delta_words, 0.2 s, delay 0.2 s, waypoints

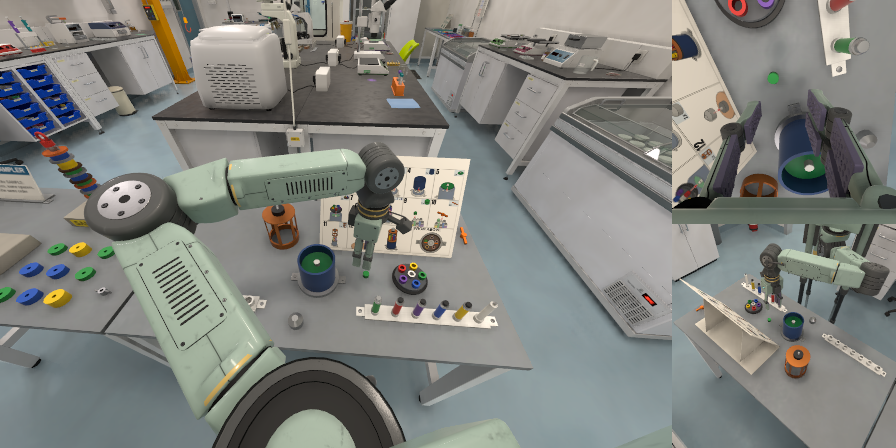R 74 455 349, -1 100 0, -35 0 -94, 48. Base. Camera 582, 0 71 71, 100 0 0

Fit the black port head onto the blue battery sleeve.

R right 80 down 30 cw 17 open 53 B500499500
